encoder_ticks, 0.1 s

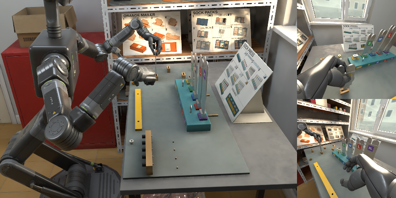R joints 33 69 -4 121 106 -68 20, 392 -229 263, -11 56 -82, 88 43 18, 28, tips 15 25 125, 23 69 126, 6 68 126, -10 40 66, -22 39 59. L joints 36 48 0 96 81 -81 23, 512 313 186, -3 -64 -77, -100 7 -2, 0, tips 15 -39 124, 24 -53 125, 7 -53 127, -10 -41 59, -20 -38 55. Torso joints 255. Base. Camera 332 -1367 807, 7 87 -48, 99 -10 -4
2424,2831,2004,3419,3258,1270,2280,28,15,25,125,23,69,126,6,68,126,-10,40,66,-22,39,59,2455,2594,2052,3146,2973,1124,2308,0,15,-39,124,24,-53,125,7,-53,127,-10,-41,59,-20,-38,55,255,0,0,2048

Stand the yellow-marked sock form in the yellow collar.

2424,2831,2004,3419,3258,1270,2279,28,15,25,125,23,69,126,6,68,126,-10,40,66,-22,39,59,2495,2579,2022,3130,2958,1122,2320,0,16,-55,119,22,-46,122,6,-46,123,-10,-41,59,-20,-38,55,255,0,0,2048
